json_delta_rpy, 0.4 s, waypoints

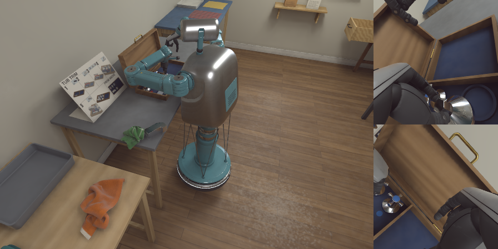R 455 -238 1040, -1 0 -100, 95 30 -1, 40, tips 15 9 125, 15 84 125, 7 44 74. L 423 -85 946, 0 1 -100, -78 63 1, 8, tips 15 -31 124, 16 -63 125, 7 -45 63. Base. Camera -455 1108 1824, 36 -62 -69, -86 -51 1

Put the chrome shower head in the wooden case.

{"right": {"position": {"x": 5.0, "y": -1.6, "z": 3.6}, "rotation": {"roll": 0.1, "pitch": -1.1, "yaw": -5.4}, "thumb": {"thumb_x": 0.0, "thumb_y": -0.1, "thumb_z": 0.0}, "index": {"index_x": 0.1, "index_y": 0.0, "index_z": 0.0}, "middle": {"middle_x": 0.1, "middle_y": 0.0, "middle_z": -0.3}}, "left": {"position": {"x": -12.2, "y": -49.0, "z": -13.9}, "rotation": {"roll": -0.7, "pitch": 0.1, "yaw": -11.1}, "grip": 0.00, "thumb": {"thumb_x": 1.8, "thumb_y": -18.2, "thumb_z": -5.8}, "index": {"index_x": 2.7, "index_y": 18.0, "index_z": -6.1}, "middle": {"middle_x": 0.0, "middle_y": -0.1, "middle_z": 0.0}}}
